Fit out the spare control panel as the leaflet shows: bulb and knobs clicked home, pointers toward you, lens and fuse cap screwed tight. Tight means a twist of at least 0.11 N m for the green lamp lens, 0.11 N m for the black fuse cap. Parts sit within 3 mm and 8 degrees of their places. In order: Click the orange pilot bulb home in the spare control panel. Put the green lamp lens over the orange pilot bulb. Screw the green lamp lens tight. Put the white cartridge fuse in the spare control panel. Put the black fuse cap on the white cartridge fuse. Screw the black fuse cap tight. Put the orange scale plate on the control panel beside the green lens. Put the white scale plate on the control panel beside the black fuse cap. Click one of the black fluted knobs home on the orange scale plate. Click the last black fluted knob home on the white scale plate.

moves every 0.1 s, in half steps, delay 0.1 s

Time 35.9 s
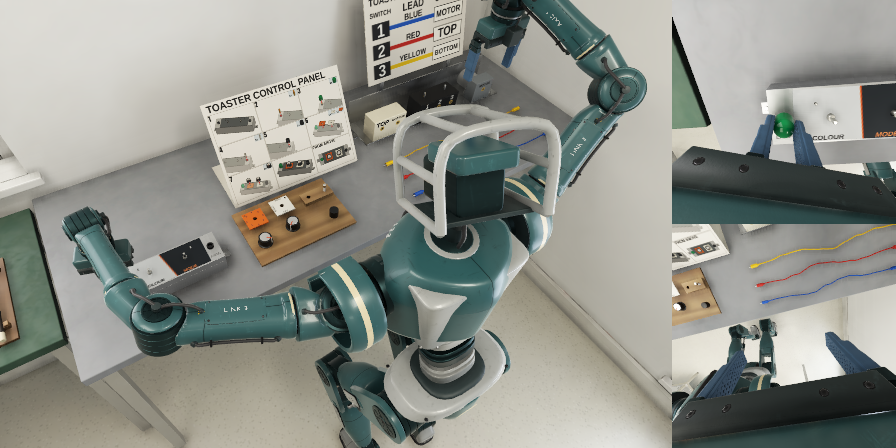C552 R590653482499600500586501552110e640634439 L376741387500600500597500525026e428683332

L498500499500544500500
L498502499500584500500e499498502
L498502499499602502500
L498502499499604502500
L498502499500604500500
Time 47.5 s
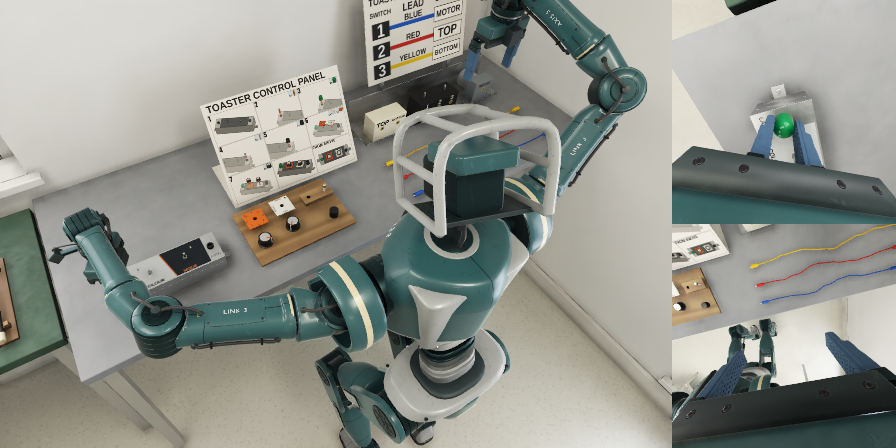C552 R590653482499600500586501552110e640634439 L376742387500600500505500600026e428685332

L500500500500564500500
L500500500500582500500
L500500500500558500500
hold
hold
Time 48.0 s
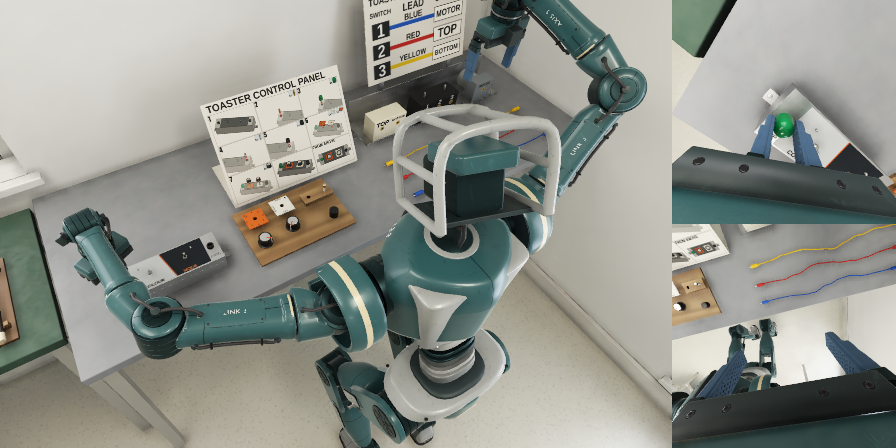C552 R590653482499600500586501552110e640634439 L376742387500600500551500586026e428685332

L500500500500500500500
L500500500500500500515
L500500500500494500511
L500500500500482500500
L500500500500450500500e503492499
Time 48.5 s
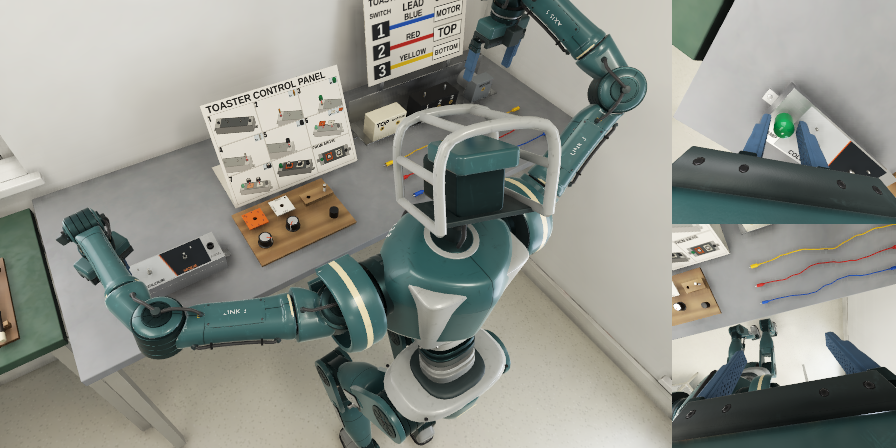C552 R590653482499600500586501552110e640634439 L376742387500600500546500589037e428686332

L500500500500416500500
L500500500500400500500
L500500500500396500500
L500500500502396501500
L500500500502396501500
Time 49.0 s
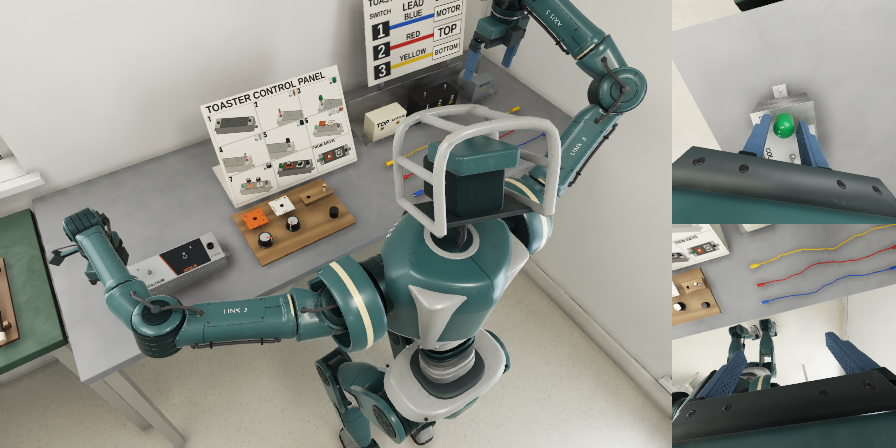C552 R590653482499600500586501552110e640634439 L376742387500600500469500595037e428685332

L500500500501396498500e502494501
L500500500501396498500
L500500500502396501500
L500502500500396500500
L500500500500398500500
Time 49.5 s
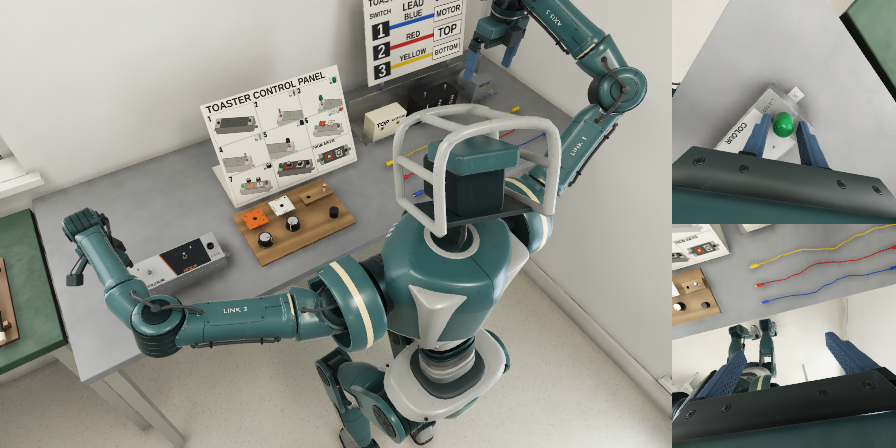C552 R590653482499600500586501552110e640634439 L376742387500600500404500527037e428685332

L500500500500398500500
L500500500500396500500e502492501
L500500500500396500500
L500498500502396501500
L500500500502396501500
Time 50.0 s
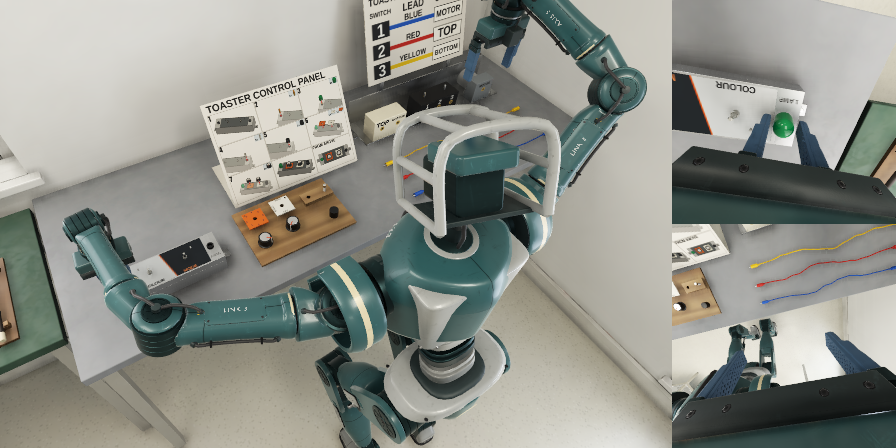C552 R590653482499600500586501552110e640634439 L376742387500600500430500429037e428684332

L500500500500396500500
L500500500500396500500
L500500500500396500500e499494504
L500500500501396498500
L500500500503398499500
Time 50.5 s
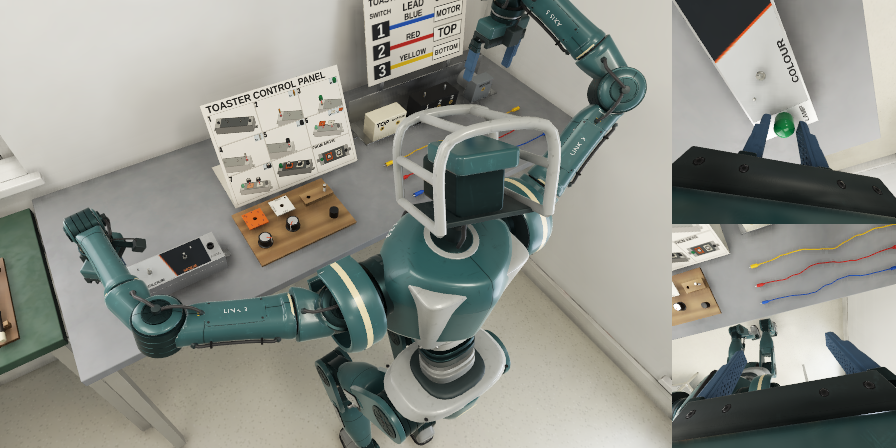C552 R590653482499600500586501552110e640634439 L376742387500600500519500402037e428683332

L500500500500398500500
L500500500500396500500
L500500500500396500500
L500500500500396500500e502492501
L500500500500396500500
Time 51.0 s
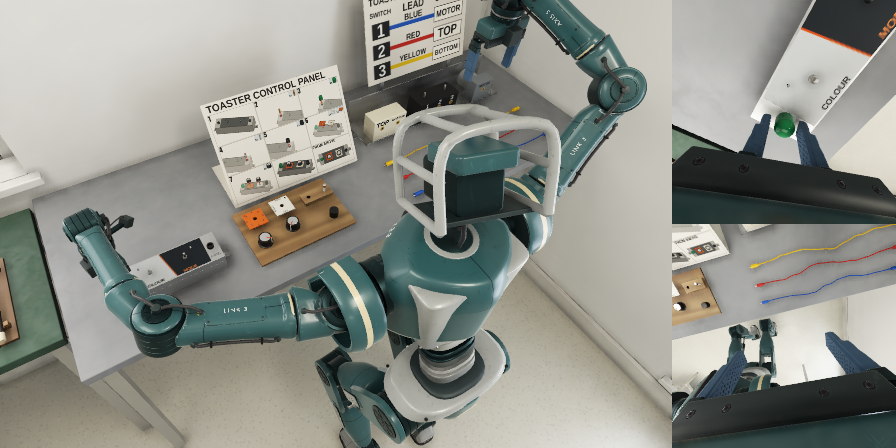C552 R590653482499600500586501552110e640634439 L376742387500600500588500452037e428683332

L500498500502396501500
L500500500500404500500
L500500500501440498500
hold
L500500500500496500500
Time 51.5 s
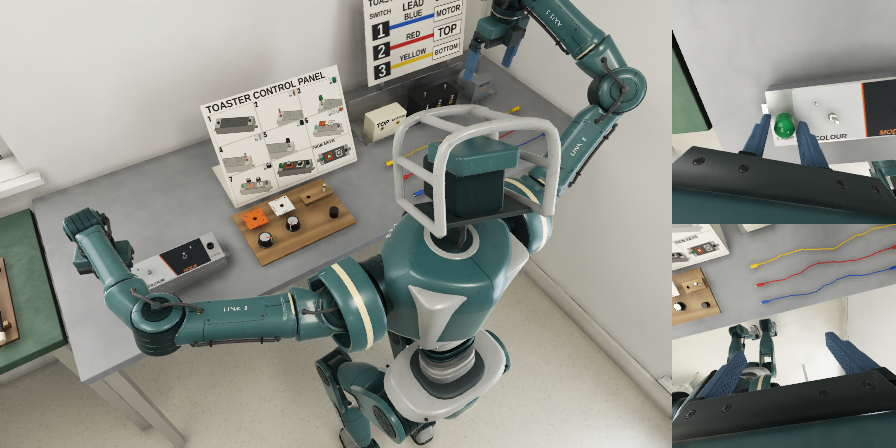C552 R590653482499600500586501552110e640634439 L376742387500600500597500525037e428683332

L500502500500500500463
hold
L500500500
hold
L498500499500508500500
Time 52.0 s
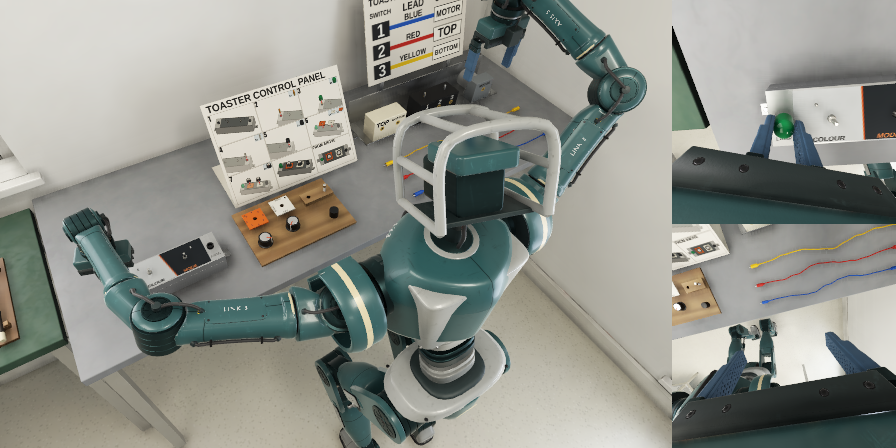C552 R590653482499600500586501552110e640634439 L376742387500600500597500525026e428683332

L498500499499546502500
L498500499499588502500
L498500499499606502500e500496500
L498500499499610502500
L498500499499612502500
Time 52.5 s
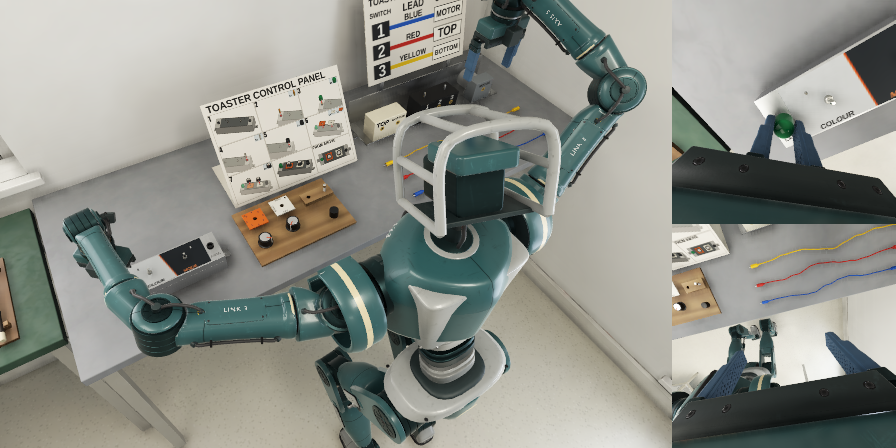C552 R590653482499600500586501552110e640634439 L376742387501600500588500453026e428683332

L498500499499610502500
L498500499499610502500
L496500499499612502500
L496500499499612502500e499494502
L496500499499610502500
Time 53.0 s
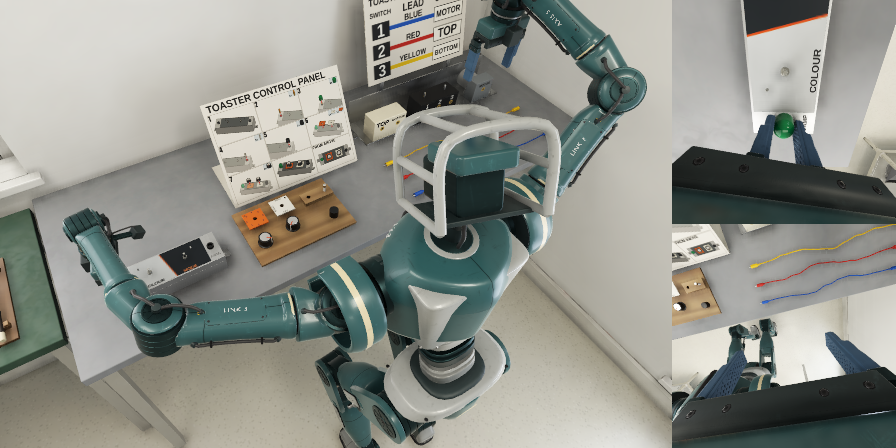C552 R590653482499600500586501552110e640634439 L376742387501600500514500401026e428683332

L497500501499610502500
L497500501501610503500
L497498501501610503500
L497498501499612502500
L497498501499612502500
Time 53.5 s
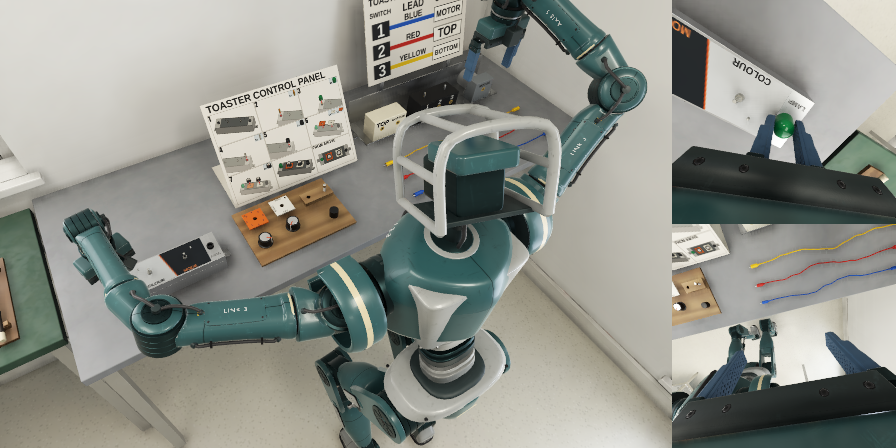C552 R590653482499600500586501552110e640634439 L376742386501600500416500446026e428684332

L497498501499610502500
L497498501499610502500e499496502
L497498501499608502500
L497498501499594502500
L499498502500572500500
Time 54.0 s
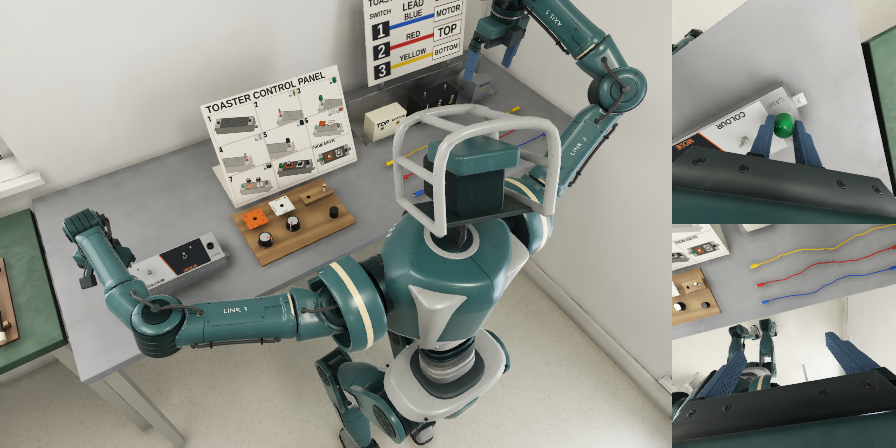C552 R590653482499600500586501552110e640634439 L376743386500600500405500533026e428684332

L499498502502542501500
hold
hold
hold
L498498499500502500514
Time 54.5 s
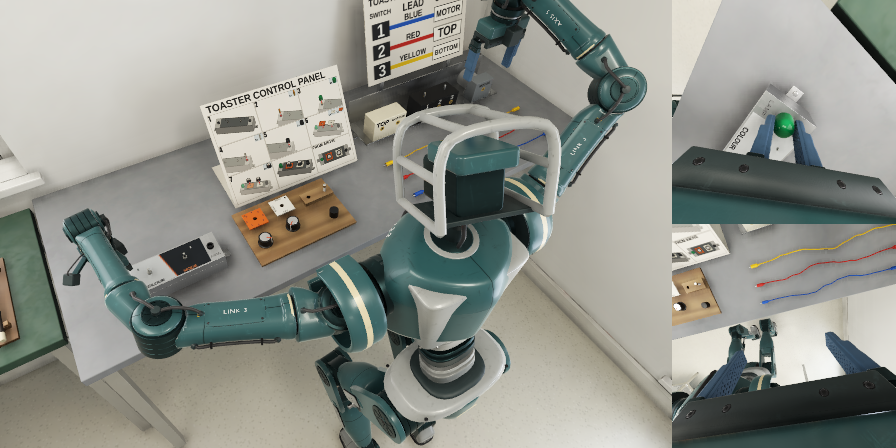C552 R590653482499600500586501552110e640634439 L376742387500600500417500555026e428685332

L498498499500502500510
L500500500
hold
hold
hold
L500484500
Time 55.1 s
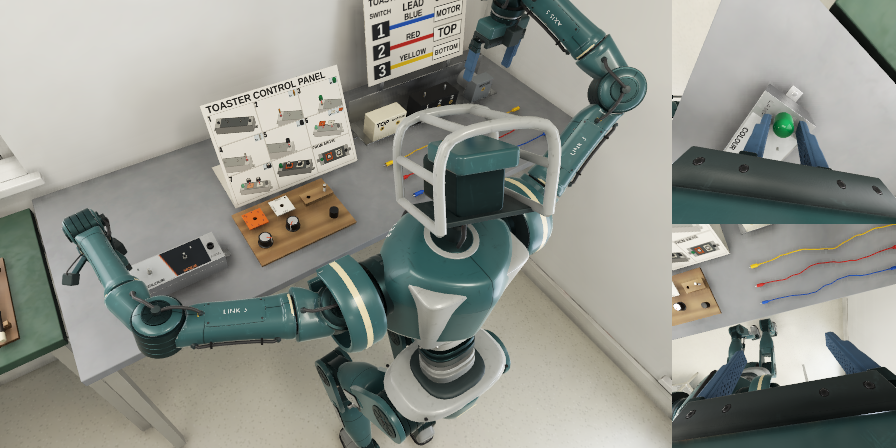C552 R590653482499600500586501552110e640634439 L376742387500600500417500556036e428685332

L503468503
L519458514
L537458529500504500490
L559472544500508500500
L578490559500508500500e501488503
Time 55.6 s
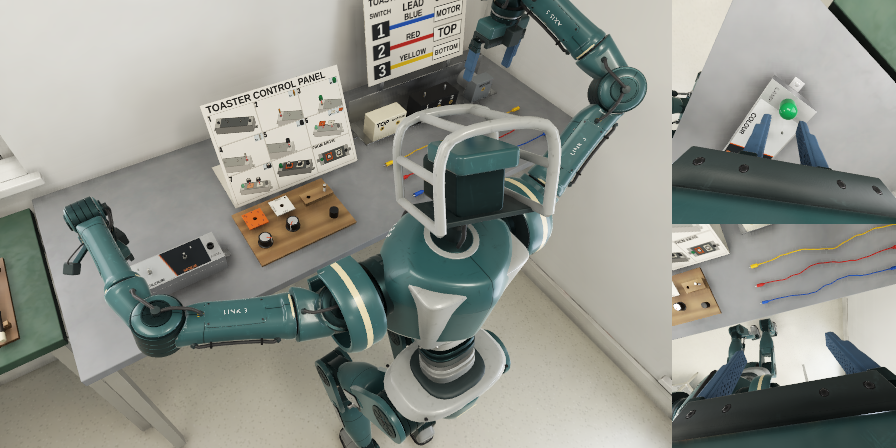C552 R590653482499600500586501552110e640634439 L384733392500600500419500558026e428683331

L586500565500508500500e501484509
L588500566500508500500
L588500566500510500500
L586502565501510498500
L586502565501508498500
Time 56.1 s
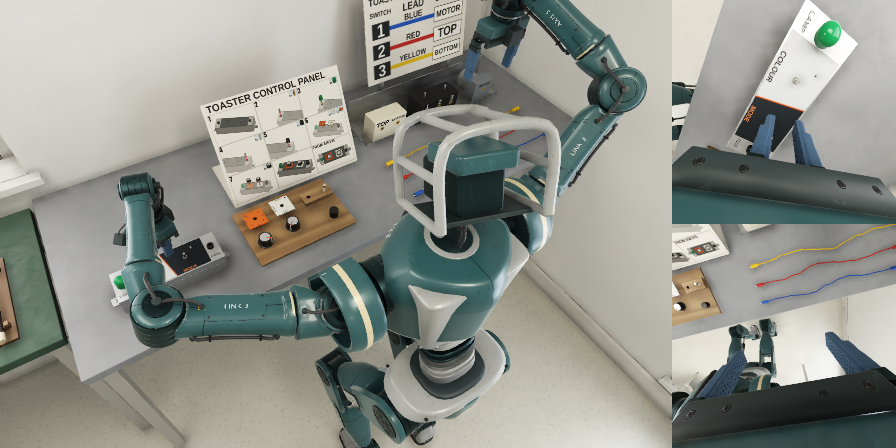C552 R590653482499600500586501552110e640634439 L407733410500600500424500565026e428679337

L588502566501508498500
L588500566500510500500
L586500565500510500500e504478560
L586500565501510498500e507476563
L586500565501508498500e510480566
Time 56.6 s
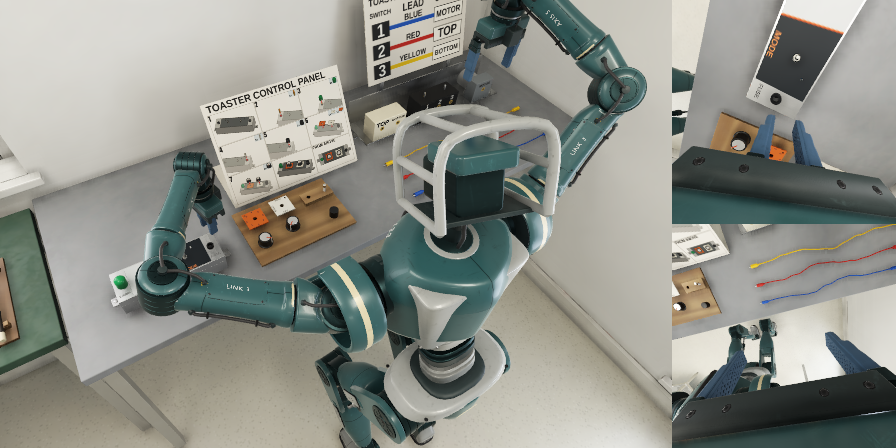C552 R590653482499600500586501552110e640634439 L429734426500600500429500570026e428674353

L589502564500508500500e515482572
L588500566502510501500
L586498565503510499500
L586500565501508498500
L586502565500508500500
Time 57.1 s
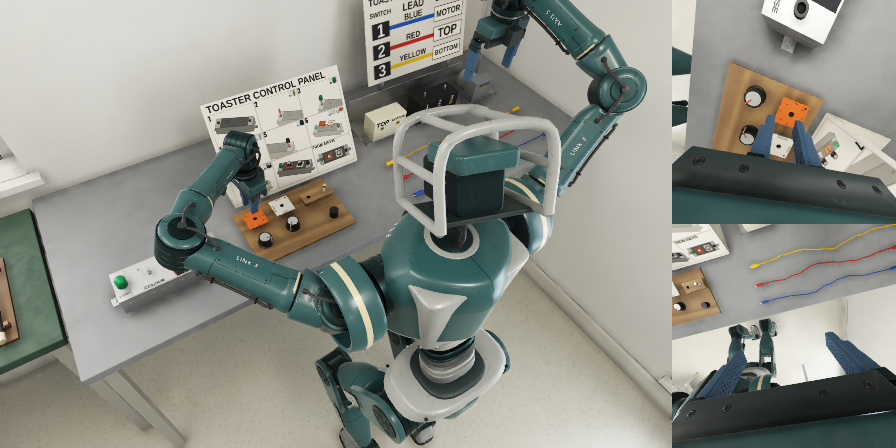C552 R590653482499600500586501552110e640634439 L455734445500600500436500577026e434671373

L588500566500510500500
L587500564500510500500e546492578
L587500564501510498500e551492575
L586502565503508499500
L584502565502508501500
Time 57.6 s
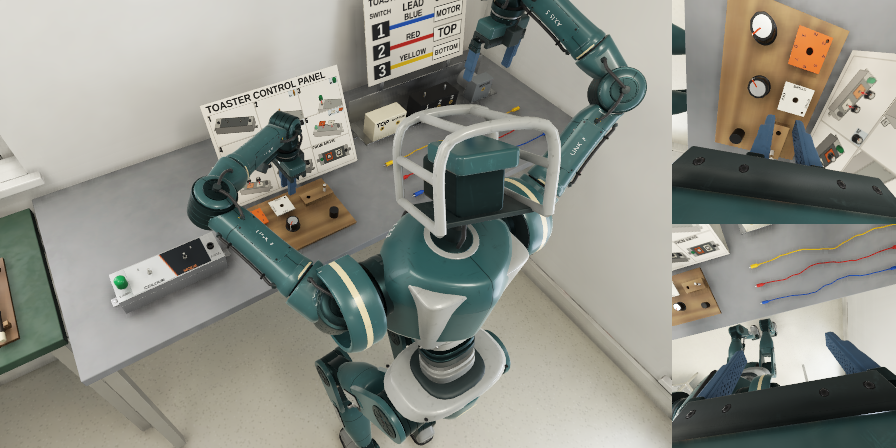C552 R590653482499600500586501552110e640634439 L476734461500600499442501582026e447670395

L576508558500508500500
L566514549500508500500
L549524537502506501500
L532532525502504501500
L517532514
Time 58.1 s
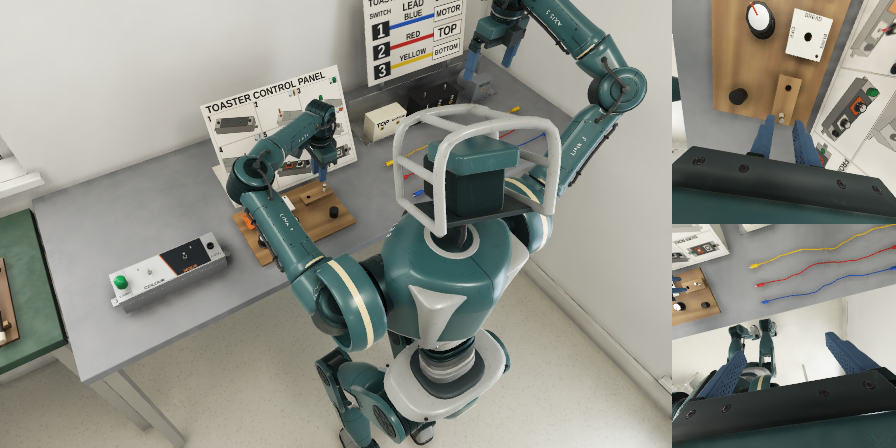C552 R590653482499600500586501552110e640634439 L494738474500600500448500585026e460674409

L506524506
L502514501
hold
hold
hold
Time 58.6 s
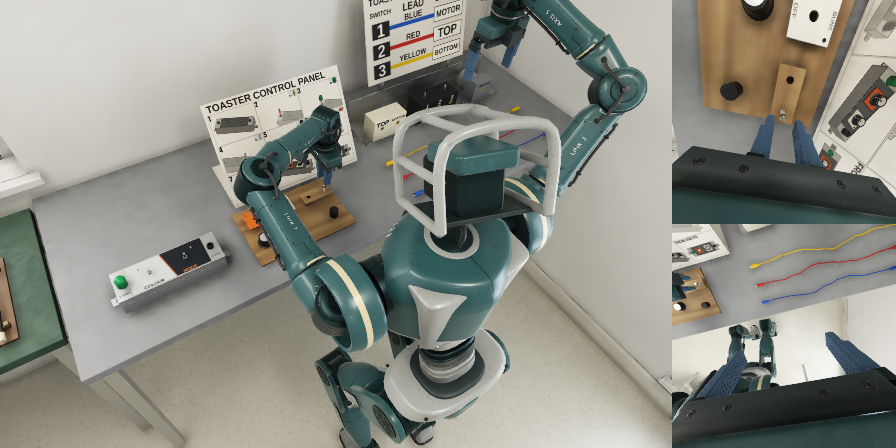C552 R590653482499600500586501552110e640634439 L496742475500600500448500585026e461676410

hold
L502510501501502498500
L506520500
L504526499
L502526501
L500520500
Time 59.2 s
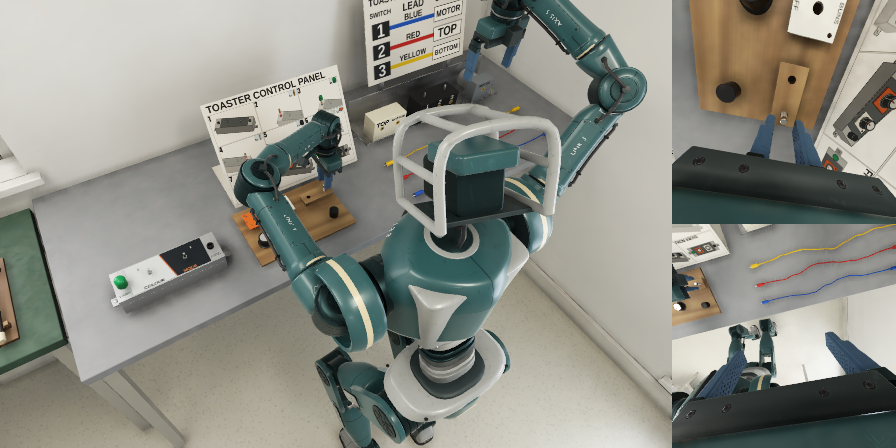C552 R590653482499600500586501552110e640634439 L496748475500600500449500586026e461678410

L500514500
hold
hold
L500500500500500500474
hold
